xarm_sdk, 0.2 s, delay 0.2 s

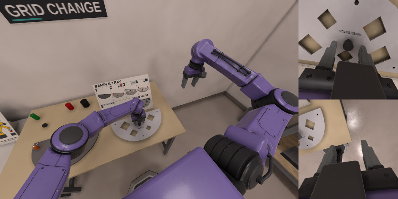R 425 -475 330, 0 0 -100, -24 -97 0, 58. L 476 -144 63, -1 0 -100, 13 99 0, 52. Base. Camera 119 -37 734, 58 -31 -75, -47 -88 0
right.set_servo_cartesian([425.0, -474.6, 329.8, 180.0, 0.0, -13.9])
right.set_gripper_position(524)
left.set_servo_cartesian([475.8, -144.3, 63.2, -179.8, -0.3, 172.6])
left.set_gripper_position(467)
base.move(0.0, 0.0, 0.0)

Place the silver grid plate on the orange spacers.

right.set_servo_cartesian([425.1, -474.5, 329.9, 180.0, 0.0, -13.9])
left.set_servo_cartesian([476.1, -143.7, 35.6, -179.8, -0.2, 172.5])
base.move(0.1, 0.0, 0.0)
